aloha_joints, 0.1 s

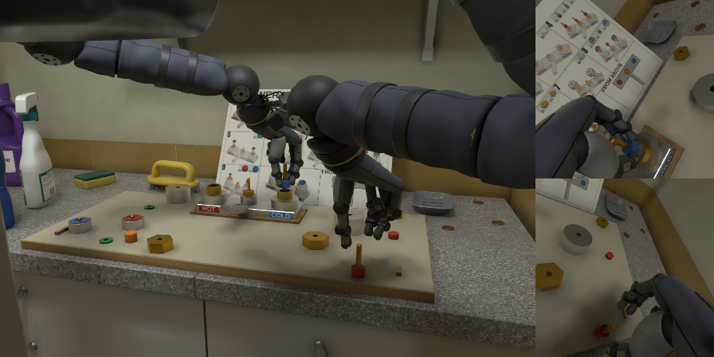R joints -1 41 -44 127 -10 -96 91, 357 -242 87, 0 0 -100, 77 -64 0, 43, tips 15 18 125, 24 76 126, 6 76 125, -10 40 66, -21 40 59. L joints 62 6 -91 65 40 -45 43, 599 -80 99, 0 0 -100, -85 53 0, 12, tips 15 -32 124, 24 -58 126, 6 -60 125, -10 -43 56, -22 -41 51. Torso joints 906. Camera -262 -254 335, 94 23 -26, 23 -97 -1
[1.082, 0.111, -1.581, 1.133, 0.704, -0.789, 0.753, 0.13, 0.015, -0.032, 0.124, 0.024, -0.058, 0.126, 0.006, -0.060, 0.125, -0.010, -0.043, 0.056, -0.022, -0.041, 0.051, -0.024, 0.719, -0.760, 2.208, -0.168, -1.670, 1.581, 0.45, 0.015, 0.018, 0.125, 0.024, 0.076, 0.126, 0.006, 0.076, 0.125, -0.010, 0.040, 0.066, -0.021, 0.040, 0.059, 0.906]

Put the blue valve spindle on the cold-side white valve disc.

[1.078, 0.108, -1.581, 1.131, 0.699, -0.788, 0.756, 0.00, 0.017, -0.046, 0.119, 0.022, -0.049, 0.123, 0.005, -0.053, 0.122, -0.010, -0.043, 0.056, -0.021, -0.041, 0.052, -0.024, 0.720, -0.760, 2.209, -0.167, -1.669, 1.581, 0.44, 0.015, 0.018, 0.125, 0.024, 0.076, 0.126, 0.006, 0.075, 0.125, -0.010, 0.040, 0.066, -0.021, 0.040, 0.059, 0.906]
